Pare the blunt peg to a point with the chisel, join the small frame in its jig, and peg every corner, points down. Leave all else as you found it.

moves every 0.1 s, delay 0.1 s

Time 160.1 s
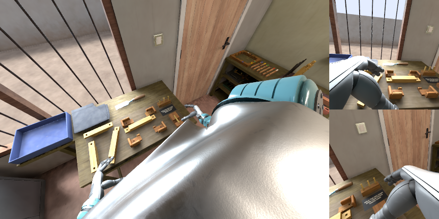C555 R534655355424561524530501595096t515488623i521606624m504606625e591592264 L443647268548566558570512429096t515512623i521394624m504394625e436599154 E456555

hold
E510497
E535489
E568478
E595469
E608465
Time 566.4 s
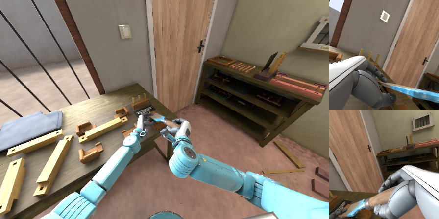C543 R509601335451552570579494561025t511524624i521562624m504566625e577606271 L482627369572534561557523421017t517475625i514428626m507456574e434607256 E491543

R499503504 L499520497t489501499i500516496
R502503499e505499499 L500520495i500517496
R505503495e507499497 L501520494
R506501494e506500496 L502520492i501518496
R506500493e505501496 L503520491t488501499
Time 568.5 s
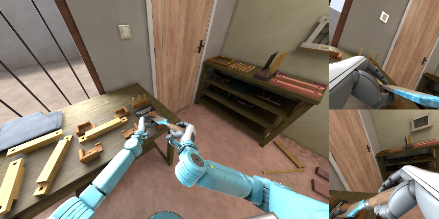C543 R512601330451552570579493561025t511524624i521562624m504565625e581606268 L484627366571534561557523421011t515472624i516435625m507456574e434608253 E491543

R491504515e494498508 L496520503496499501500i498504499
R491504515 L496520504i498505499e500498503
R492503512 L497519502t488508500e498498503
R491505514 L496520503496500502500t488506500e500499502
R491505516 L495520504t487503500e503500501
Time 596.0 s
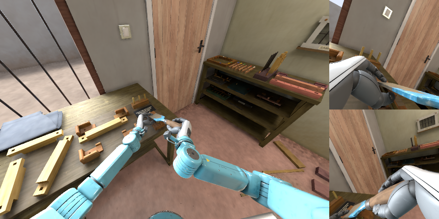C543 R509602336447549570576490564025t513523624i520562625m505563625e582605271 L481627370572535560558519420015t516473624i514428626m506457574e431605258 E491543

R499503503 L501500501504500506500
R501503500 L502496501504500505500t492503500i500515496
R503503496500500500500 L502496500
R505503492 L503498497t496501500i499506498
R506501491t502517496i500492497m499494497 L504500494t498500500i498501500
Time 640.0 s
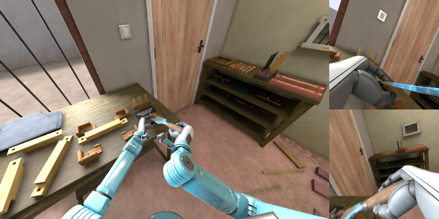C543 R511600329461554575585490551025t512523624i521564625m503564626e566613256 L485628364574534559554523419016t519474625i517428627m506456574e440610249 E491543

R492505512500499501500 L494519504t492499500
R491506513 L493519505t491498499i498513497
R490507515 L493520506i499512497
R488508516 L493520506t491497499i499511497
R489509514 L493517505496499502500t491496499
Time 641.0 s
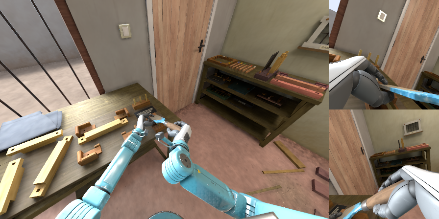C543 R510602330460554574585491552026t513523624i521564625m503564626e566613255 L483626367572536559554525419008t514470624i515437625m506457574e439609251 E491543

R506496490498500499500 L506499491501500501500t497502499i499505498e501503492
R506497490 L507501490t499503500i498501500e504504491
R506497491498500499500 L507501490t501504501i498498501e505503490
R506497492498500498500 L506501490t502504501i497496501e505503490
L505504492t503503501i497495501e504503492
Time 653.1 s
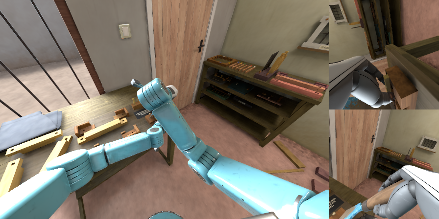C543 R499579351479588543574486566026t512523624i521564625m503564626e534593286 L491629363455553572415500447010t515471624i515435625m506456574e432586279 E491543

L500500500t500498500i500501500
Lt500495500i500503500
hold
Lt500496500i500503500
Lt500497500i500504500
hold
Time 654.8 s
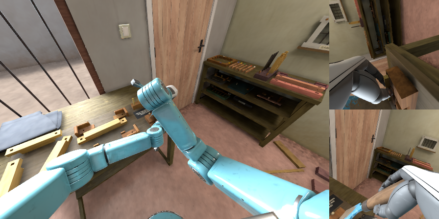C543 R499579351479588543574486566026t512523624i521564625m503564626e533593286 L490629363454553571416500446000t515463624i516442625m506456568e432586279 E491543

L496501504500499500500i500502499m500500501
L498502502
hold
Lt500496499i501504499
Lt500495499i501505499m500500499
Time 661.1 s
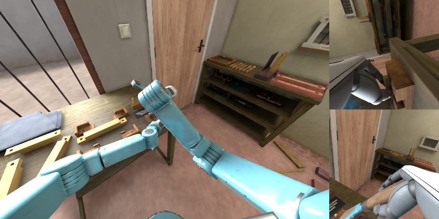C543 R498580352477586545574486566026t512523624i521563625m503564626e538592289 L486629365458553574418512444000t515464624i516442625m507456565e428589276 E491543

L495502498506500491500i501505499
L496502498
L498501499501500498500m500500499
L499501499t500497499i500504499m499500500e497498500
L498501499i500503499m500500501
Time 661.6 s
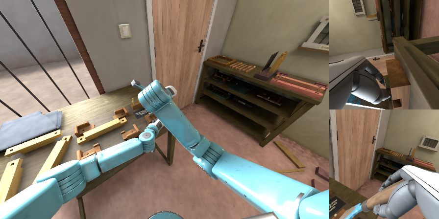C543 R498580352477586545574486566026t512523624i521563625m503564626e538592289 L485629365463552577420524445000t516463624i516442626m507456566e426592273 E491543

L498501499t500499500i500502499m500500502
L499501499498500504500m500500503
L500501500494500510500t501500500i500502499m500501503
L501501502491500513500m500501503
L502501502490500513500i500502500m500500503
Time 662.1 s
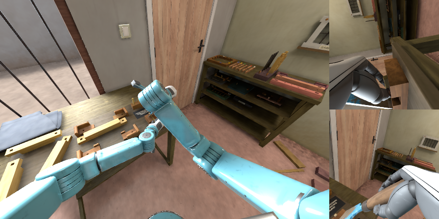C543 R498580352477586545574485566026t512523624i521563625m503564626e538592289 L484630364460552575418517445000t515464624i516442625m506456568e426590275 E491543

L502501501493500510500t500497499i500503499
Lt500495499i501505499m500500499
L500500500499500501500t500496499i500504499m500500498
L500500500i500503499
Lt500498499i500502499
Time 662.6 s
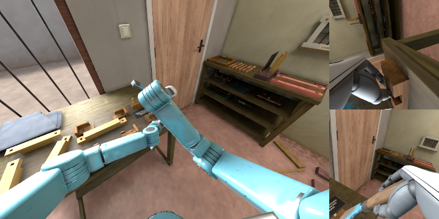C543 R498580352477586545574485566026t512523624i521563625m503564626e538592289 L485630365452553570417500444000t516464624i516442625m506456570e429586279 E491543

R500501499 Lt500497499i500503499
R502502497502500502500e507504499 Lt501492498i501507498
R504504494503499503500e512507498 L500501500t501487496i502513496m500500498
R505505493504499503500e514508497 Lt502484494i503516494m500500497
R505505492504500503500e513507496 Li503515494m500500497
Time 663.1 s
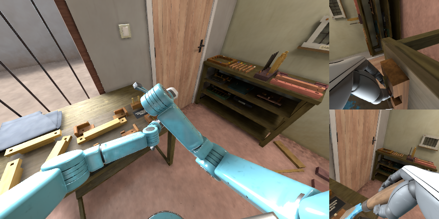C543 R499581351474584547574486566026t512523624i521563625m503564626e541593288 L485630365453553570417500444000t515463624i516443625m507456568e429586278 E491543

R504505492503501503500e509509492 Lt502486495i502513495m500500497
R505505492503501503500e505511488 Lt502487496m500500497
R505506491504501504500 Li502512495
R506507490505502504500 Lt502487496i502512496m500499498
R506507490505502504500 Lt502488496i502511496
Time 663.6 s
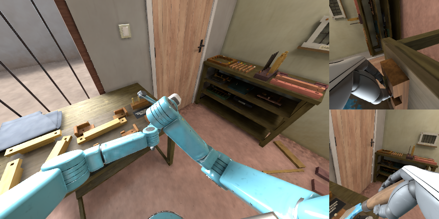C543 R502585347470579553576485564026t512523624i521563625m503564626e546599283 L485631365453553570417500444000t515463624i516444625m507456564e429586278 E491543

R505507491505501504500
R505508490504501504500 Lt502489496i502510496
R505508490504501504500 Lt502489497
R505509490505501504500 Lt501490497i501509497
R504508491505501503500 Lt501488496i501511496
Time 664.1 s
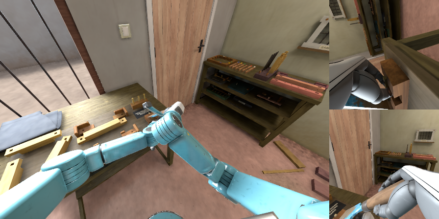C543 R504589342466572560578486561026t511523624i521563625m503564626e551605276 L485631365453553570417500444000t516463624i516444625m507455563e429587278 E491543

R503504493 Lt502487496
R503499496
R503497496499500500500 Lt502488496i502511496
R503496496
R503496496499500500500t504524494
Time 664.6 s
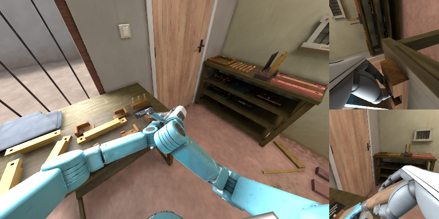C543 R505590340465570563579485560026t512523624i521563625m503564626e554607272 L485631365453553570417500444000t516463624i516443625m507455563e429587278 E491543

R503496497499500499500
R502496498498499498500 Lt502489496
R501495499498499498500
R501495499497499498500
R502495499
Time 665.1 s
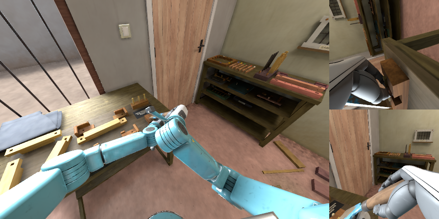C543 R506588338466572561578485561026t512523624i521563625m503564626e554607273 L485631365453553570417500444000t516463624i516443625m507455563e429587278 E491543

R502495499498499498500e499496508
R501495499497499498500e498495508 Lt502487496i502512496
hold
hold
R501499499
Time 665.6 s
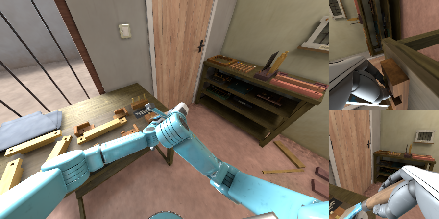C543 R507587338468575558577486562026t512523624i521564625m503564626e553605276 L485631365453553570417500444000t516463624i516443625m507455563e429587279 E491543

Lt502489497i502512496
Lt501490497i501511496
R500498501499500499500 L501500499t501495498i501505498
R499496503498500498500 L501498498t500499500i501500500
R498494504497499497500 Lt500501500i500499500
R498493505497499497500 L501498499t500501500i500499500
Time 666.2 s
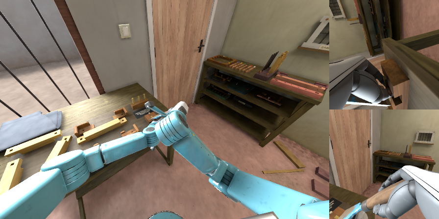C543 R507586339469577556577486562026t512523624i521564625m503564626e552604277 L485630364453553570417500444001t516464624i516442626m507455563e429587278 E491543

R498493505497499497500e488496504 L502498499501500501500t500502500i499498500
R498494504497499497500e484498500 L502496498502500502500t500503500i499498500
R499495502e487499499 L501494493504499502500t500507500i499494500m500502503
Re494499499 L499492487506498501500m500503505
L496491482506496498500t500504500m500501507
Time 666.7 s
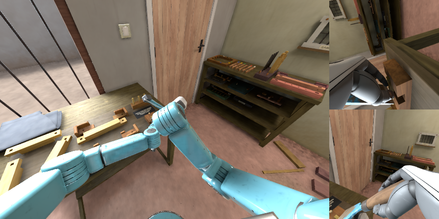C543 R506583341471580552575485564026t512523624i521564625m503564626e546602279 L485628362451549572418500443007t516469625i515437626m507456565e429587278 E491543

R501500499 L492488478505495494500
R501501498 L489488477503495489500m500500504
R501501498500501501500 L486487479501496486500m500500502e475505487
L484488481500496483500m500500502e473503486
R501501499501500500500 L484489484499496482500m500500502
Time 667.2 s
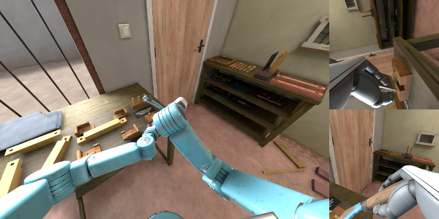C543 R506584340470580553576486564026t512523624i521564625m503564626e546603278 L480622351454554571424517438011t516472624i515435626m507457571e420591272 E491543

R500501498501500500500 L486491488499497481500
R501501498 L488492492500497481500m499499502
L490494495500497481500
R501501499501500500500 L493496497499497481500
R501502497501500501500 L494497499499497481500
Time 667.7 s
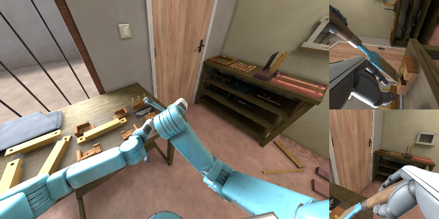C543 R507584340470579554576486564026t512523624i521564625m503564626e547604277 L475618346472568568438541433011t516472624i515435626m506457574e409593263 E491543

R503505494502501502500 L495498500499497482500
R504507493503501503500 L495498500499498482500e492503489
R504508492504501503500t502524493 L495498500499498481500e492503488
R504508492504501503500 L494498500500497481500e494505487
R504509492504501503500 L495499500500497481500
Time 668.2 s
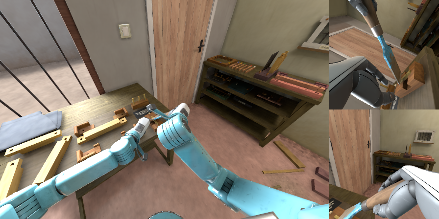C543 R508587337467574558577486562026t512523624i521564625m503564626e550607272 L473618346493575565458557430011t516472624i515435626m506457574e405596257 E491543

R504509492504501503500 L495499500499497481500
R503509492503501503500 L495499500499497481500
R503509492503502503500 L495499500499497481500
R503509493503501502500 L496500501499497481500
R503509493503501502500 L497501503499497481500
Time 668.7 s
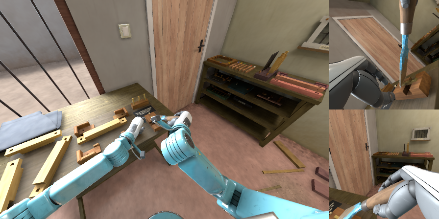C543 R510592333465568564580486559026t512523624i521564625m503564626e556611264 L471617346516575564484566427011t516472624i515435626m506457574e404600249 E491543

R503509493503501503500 L498503504498497482500
R503509493504501503500 L499504505497498482500
R503510493503501502500e514502489 L501505506497498481500
R503510493503501502500e513502490 L501505507497497481500e513508494
R502510493503501503500e511502488 L501505506497497482500e514509494
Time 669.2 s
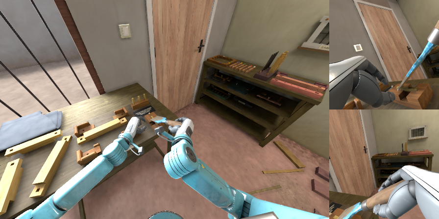C543 R511596330462561569581486556026t512523624i521564625m503564626e562613257 L471619348538569562510564424011t516472624i515435626m506457574e408604244 E491543

R502510493503501503500e510502488 L501505506497497482500e516509494
R502510494503501502500 L502506506497497481500e518510493
R502508495503501501500 L501506507497497481500e519509494
R501504498501500501500 L501506507497497481500e520508494
L501506506497497482500e521507495
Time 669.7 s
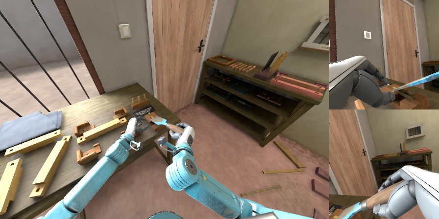C543 R512601327461555574583486554026t512523624i521563625m503564626e568614251 L473621352556556561534552421011t516472624i515435626m506457574e417609241 E491543

L502506506497497482500e521507496
L502506506498497482500e520506497
L502505505498498484500e518505498
L502504504498498488500
L501502503499499492500
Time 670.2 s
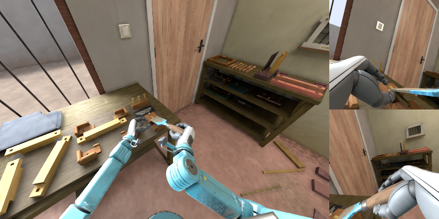C543 R512601327460555574583487554026t512523624i521564625m503564626e568614251 L474623355568539561551535421011t516472624i515435626m506457574e427612239 E491543

L500502501499499495500
hold
L500500500
hold
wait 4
R502498498498500499500 L505501502
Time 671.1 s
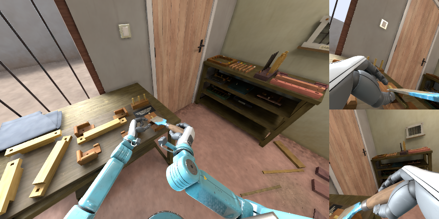C543 R512601327460555574583487554026t512523624i521564625m503564626e568614251 L474623355570536562554531421011t516472624i515435626m506457574e430612239 E491543

R503496497497500499500 L510503504499500499500
R503494497497500499500 L513504505498500498500
R503495498497500499500 L513503505498500499500
L513503507
R501499499 L513502509499500500500
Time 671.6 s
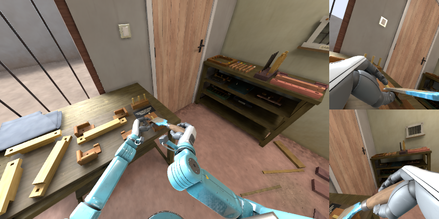C543 R513599326461557572583488555026t512523624i521563625m503564626e567614252 L479625357570536561554528421011t516472624i515435626m506457574e434612241 E491543

L514501509
L512502508
R499500501 L507505505498500498500
R498501502501500500500 L502509502496500497500
R497502503 L498512500495500497500
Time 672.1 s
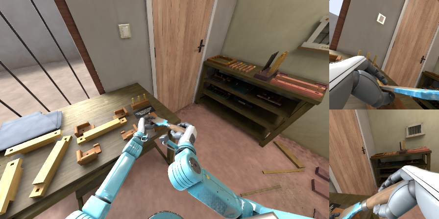C543 R514599326461558572583488555026t512523624i521563625m503564626e567614252 L485626361571536560555526420011t516472624i515435626m506457574e441611245 E491543

R497504504 L497516499495500497500
R495504507501500501500 L498517499t497501500
R494506509 L499518500498500501500
R493506510501500501500 L498518501t495502500i498503499
R492505511t506524493m501491496 L497517503t494503500i498505498
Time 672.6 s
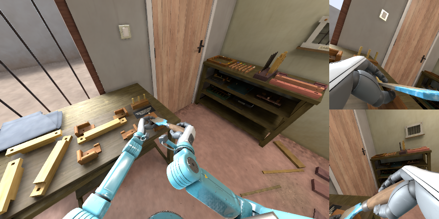C543 R513600327460555573583488554025t511523624i521563625m503564626e567614253 L484628363573534559555522420011t518469624i517431626m506456574e440611248 E491543

R493503510 L496516503t493504501i499510498
R494503509 L496516502t492504501i499513498
R494502509500499500500 L496516502t491504500i499515497
R493503510 L496517504t490504500i499516497
R493504512 L496517504t489503500i499516497
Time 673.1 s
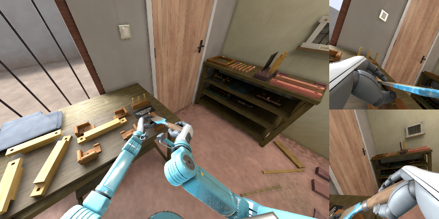C543 R511600330460555574583488554025t512523624i521563625m503564626e565614254 L483628365573534559555522419014t519472625i516428626m506456574e439610249 E491543

R492505513 L495517504t488501500i499516497
R491506514 L495518504t488500499
R489507514 L494519505t488499499i500514497
R488508516 L494519505t488498498
R489507516501500501500e497498508 L494519504t488497498i501513496
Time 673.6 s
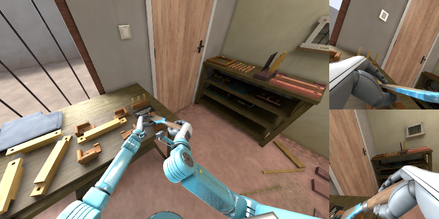C543 R510600331460555573583488554025t512523624i521563625m503564625e564614255 L482627367573534559555522419014t518475625i515434626m506457574e438609252 E491543

R492505513 L496519502t487497498
R491507514 L496519502i501515496
L496520501t487499499i501514496
hold
Lt487501499
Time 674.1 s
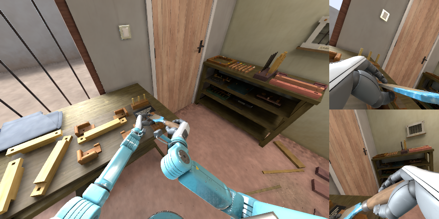C543 R508601334460554574583488554025t512523624i521563625m503564625e563613257 L480627369573534560555522420011t516470624i514432626m506456574e438608254 E491543

R498501505 L502517496t485503499i502519495
Lt483506500
Lt483508500i503522494
L502515495498500503500t482509500
R500501501 L503512495502499506500t481510500i503523493
R501501500 L504509494507499509500t481511500i503524493
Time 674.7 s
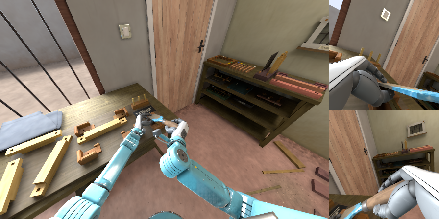C543 R507602335460554574583488554026t512523624i521563625m503564625e563613257 L480628369573534560555522420008t518466623i514430626m506456574e438608253 E491543

R502501499 L503507493510500510500t481511500i503522493
R503500497 L502507494510500510500t483513500
R504499496 L501509494506500507500t485513500i502513495
R504498495 L500510495t486514500i501509496
R504497495 Lt487515500i500506497
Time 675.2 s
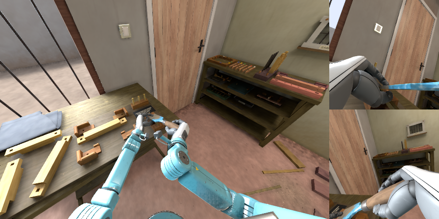C543 R508602333459554574583488554026t513523624i521563625m503564625e564613255 L481625368568532566552542426002t512467623i516444623m506457574e448609250 E491543

R504497495 L499510496497500501500t489516501i500504499
R504498495500500500500 L499505497492500498500i499501500
R505498494 L500500497488500495500t491517501i498498501
R506499491 L504500492490500495500t493516501i498495502
R507500490 L508502488t495513500i498491503
